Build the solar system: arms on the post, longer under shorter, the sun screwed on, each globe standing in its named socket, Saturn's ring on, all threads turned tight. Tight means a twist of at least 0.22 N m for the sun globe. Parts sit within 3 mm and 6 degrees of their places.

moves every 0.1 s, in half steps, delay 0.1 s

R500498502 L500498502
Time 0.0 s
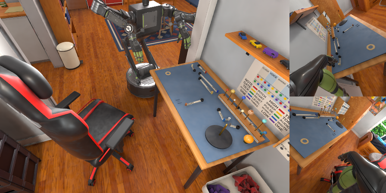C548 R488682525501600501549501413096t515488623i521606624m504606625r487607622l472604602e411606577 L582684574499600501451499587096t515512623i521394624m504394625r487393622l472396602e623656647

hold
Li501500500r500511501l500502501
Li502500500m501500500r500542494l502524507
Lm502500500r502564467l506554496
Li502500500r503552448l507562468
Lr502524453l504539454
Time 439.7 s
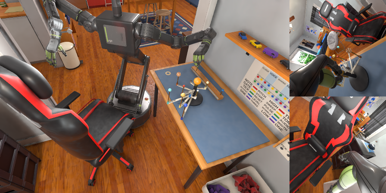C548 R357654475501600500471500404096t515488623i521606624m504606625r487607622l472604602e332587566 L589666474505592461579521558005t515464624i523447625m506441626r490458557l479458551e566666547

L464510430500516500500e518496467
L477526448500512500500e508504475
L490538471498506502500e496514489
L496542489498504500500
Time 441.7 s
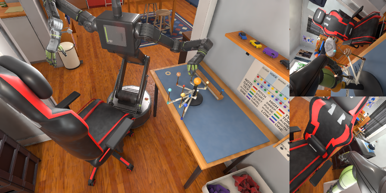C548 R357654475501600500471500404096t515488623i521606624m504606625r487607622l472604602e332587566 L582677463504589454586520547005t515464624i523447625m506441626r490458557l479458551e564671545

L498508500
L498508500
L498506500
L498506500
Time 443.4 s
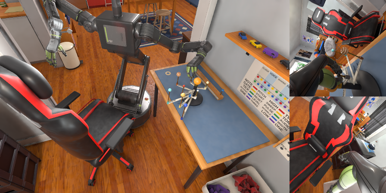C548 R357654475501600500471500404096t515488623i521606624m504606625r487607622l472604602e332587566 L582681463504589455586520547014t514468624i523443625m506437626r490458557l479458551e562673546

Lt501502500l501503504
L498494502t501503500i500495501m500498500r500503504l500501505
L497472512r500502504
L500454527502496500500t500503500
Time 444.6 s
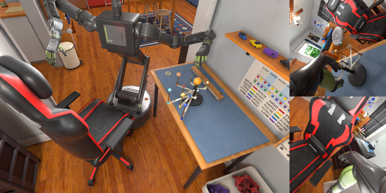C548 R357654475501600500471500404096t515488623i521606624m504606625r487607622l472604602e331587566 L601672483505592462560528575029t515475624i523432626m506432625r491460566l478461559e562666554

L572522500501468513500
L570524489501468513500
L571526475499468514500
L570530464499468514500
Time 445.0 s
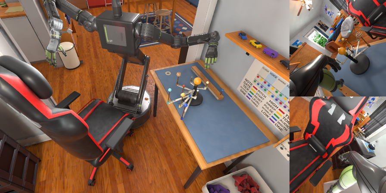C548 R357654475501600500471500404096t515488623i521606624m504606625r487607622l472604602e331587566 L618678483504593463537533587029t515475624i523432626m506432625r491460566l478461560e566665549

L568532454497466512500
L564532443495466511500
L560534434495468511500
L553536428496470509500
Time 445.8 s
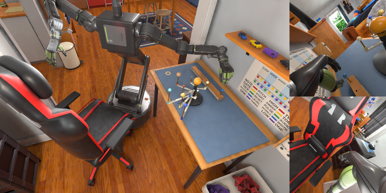C548 R357654475501600500471500404096t515488623i521606624m504606625r487607622l472604602e331587566 L641694459503591460492541591029t515475624i523432626m506432625r491460566l478461560e572666528

L499524485
hold
hold
hold
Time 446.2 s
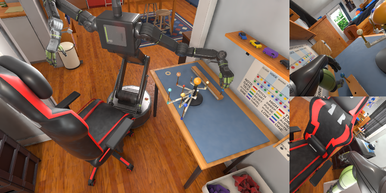C548 R357654475501600500471500404096t515488623i521606624m504606625r487607622l472604602e331587566 L641699457504591459491541591029t515475624i523432626m506432625r491460566l478461560e571667526

hold
hold
L496496499
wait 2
L498500498
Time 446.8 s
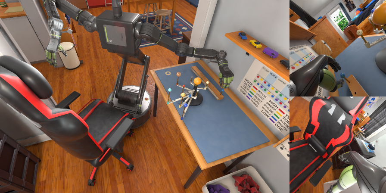C548 R357654475501600500471500404096t515488623i521606624m504606625r487607622l472604602e331587566 L641699457504591459491541591029t515475624i523432626m506432625r491460566l478461560e571667526

L498510491
L499518485t500499500i500501500m500501500
L499520485t500495499i500503499m500503499r500500499l501500499
L498518489t500499500i500501500m500501500r499500500l501500500
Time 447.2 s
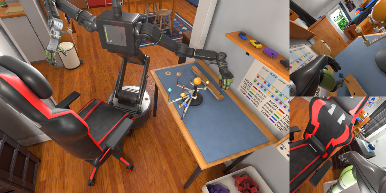C548 R357654475501600500471500404096t515488623i521606624m504606625r487607622l472604602e331587566 L641702455504591459491541591027t515474624i523433625m506432625r491460566l478461560e571667524

L499510494t500496499i500503499m500502499l500500499
L498500498t500501500i501499500m500500501r500500501l500500501
hold
Lt500498501i500503501m500504501
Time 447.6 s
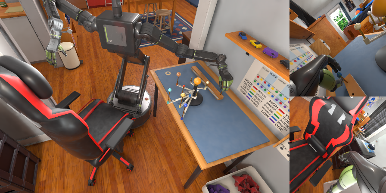C548 R357654475501600500471500404096t515488623i521606624m504606625r487607622l472604602e331587566 L641704454504591459491541591024t515472624i524434625m506433626r490460566l479461560e571668523

Lm500506500
Lt500496500i500505500m500506499l500500499
Lt500495500i500507500m500506500
Lt500495500i500506500m500501500
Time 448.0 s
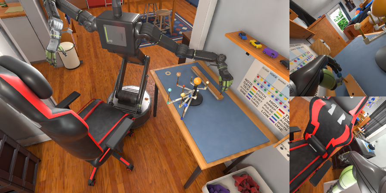C548 R357654475501600500471500404096t515488623i521606624m504606625r487607622l472604602e331587566 L641704454504591459491541591015t515469624i524439626m506439626r490460566l479461560e571667523

Lt500498500i500506500
Lm500503499
Lt500495498i499504498m500506498r500500499
Lt501492498m500507498r500500497l500500497
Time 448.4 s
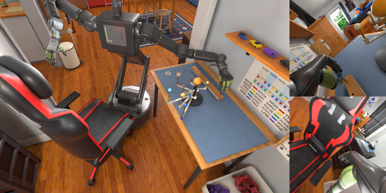C548 R357654475501600500471500404096t515488623i521606624m504606625r487607622l472604602e331587566 L641704454504591459491541591013t515468625i524443626m507439626r490460566l479461559e571667523

Ll501500497
L498494500r500500497
L498470500r500500497l501499498
L496442501l500500498e507486524
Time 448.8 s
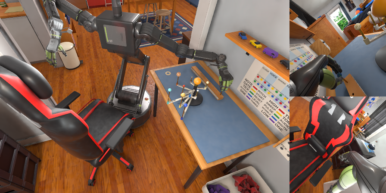C548 R358654475501600500471500404096t515488623i521606624m504606625r487607622l472604602e331587566 L641702454504591460491541591012t516468625i524443625m507440626r490460562l479461556e571667523

L485432513t500491497r500500497l500500498
L471440528500502502500r500500497l500500498
L455442543498506502500i499504499m499506497l500499498
L441442554500508500500t500490497r500499498l500499498
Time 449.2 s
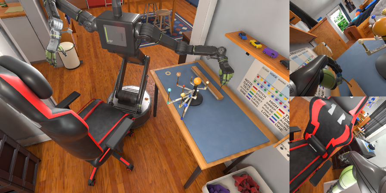C548 R357654475501600500470500404096t515488623i521606624m504606625r487607622l472604602e332587566 L635688460503591459493541591012t516468624i524443625m507440626r491460559l479460553e570667534

L431446558500506500500r499499498l500499498
L428448557500506500500
L422448554500508500500r499499498l500499499
L418448545500508502500
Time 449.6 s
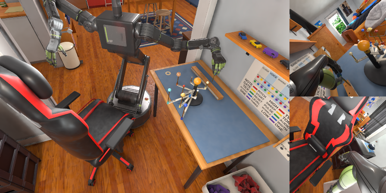C548 R357654475501600500471500404096t515488623i521606624m504606625r487607622l472604602e332587566 L620676473502591459497541591011t515468624i523443625m506440626r490459557l478459552e562670550

L414448534500510502500e468500552
L413446523500510502500r500498499e472500541
L408446506500512502500e479516510
L409450484500512502500e491516494
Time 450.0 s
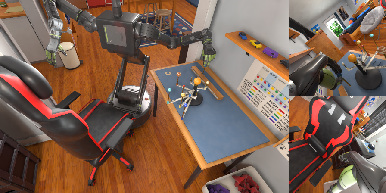C548 R357654475501600500471500404096t515488623i521606624m504606625r487607622l472604602e332587566 L601665479499591459504541591011t515468624i523443625m506440626r490457556l478458551e556672557

L417456457500512502500e505506487
L428464439500512502500
L440474419500512500500
L451484407500510500500
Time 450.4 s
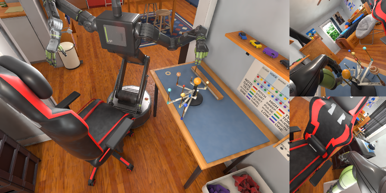C548 R357654475501600500471500404096t515488623i521606624m504606625r487607622l472604602e332587566 L585657467496591460511541591011t515468624i523443625m506440626r490457556l478458551e559671553

L463494399500508500500
L472506395500508500500
L480520397498508500500
L489532405498506500500
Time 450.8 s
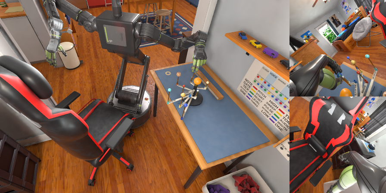C548 R357654475501600500471500404096t515488623i521606624m504606625r487607622l472604602e332587566 L578659445493591460517540590011t515468624i523443625m506440626r490457556l478458551e567669541

L493546421498504500500
L496556444498502500500
L501558469498502500500
L503554488e488514508
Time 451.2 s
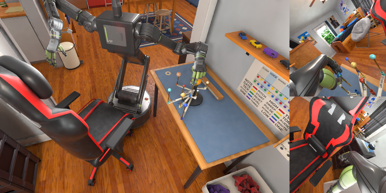C548 R357654475501600500471500404096t515488623i521606624m504606625r487607622l472604602e332587566 L577670432491591460520541589011t515468624i523443625m506440626r490457556l478458551e567671535

L498532498
L498512500
hold
hold
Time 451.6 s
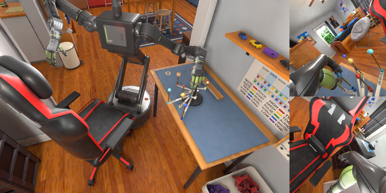C548 R357654475501600500471500404096t515488623i521606624m504606625r487607622l472604602e332587566 L577675432492591460520541589011t515468624i523443625m506440626r490457556l478458551e566672536

L500498500
L497498503
L494500507498500498500
L494500509
L493500511498500498500
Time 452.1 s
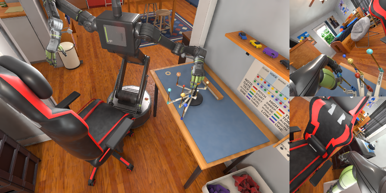C548 R357654475501600500471500404096t515488623i521606624m504606625r487607622l472604602e332587566 L576675433492591459520542589011t515468624i523443625m506440626r490457556l478458551e565673538

L494502509498500498500t499490497
L498504502
L501506494
L502508492
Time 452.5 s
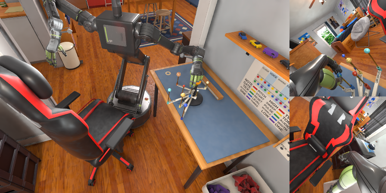C548 R357654475501600500471500404096t515488623i521606624m504606625r487607622l472604602e332587566 L576676435494591458520542588011t515468624i523443625m506440626r490457556l478458551e564674539

L500508492
L499508496
L500506498
L500506500
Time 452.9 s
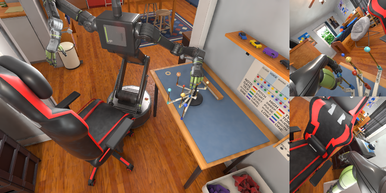C548 R357654475501600500471500404096t515488623i521606624m504606625r487607622l472604602e332587566 L576678434493591458520542588011t515468624i523443625m506440626r490457556l478458551e564674538

L498506500
L496506499
L496506501
L498508502
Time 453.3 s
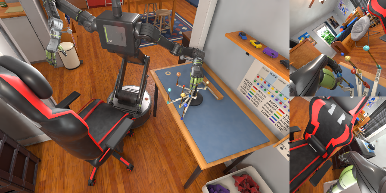C548 R357654475501600500471500404096t515488623i521606624m504606625r487607622l472604602e332587566 L576679434493591458520542588011t515468624i523443625m506440626r490457556l478458551e563675539

L498506500
L498502500
hold
hold
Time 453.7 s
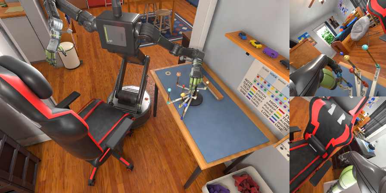C548 R357654475501600500471500404096t515488623i521606624m504606625r487607622l472604602e332587566 L576680434493591458520542588011t514468624i523443625m506440626r490457556l478458551e563675539

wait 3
L500502498
hold
L498498498
hold
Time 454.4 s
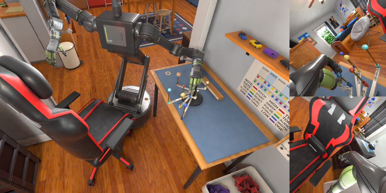C548 R357654475501600500471500404096t515488623i521606624m504606625r487607622l472604602e332587566 L576680434493591458520542588011t514467624i523443625m506440626r490457556l478458551e563675539

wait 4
Lt501493498i500502499m500505498
L500500498t500498500i500501500m500501500
Lt500501500i500499500m500499500
Lt500503500i500497500m500497500
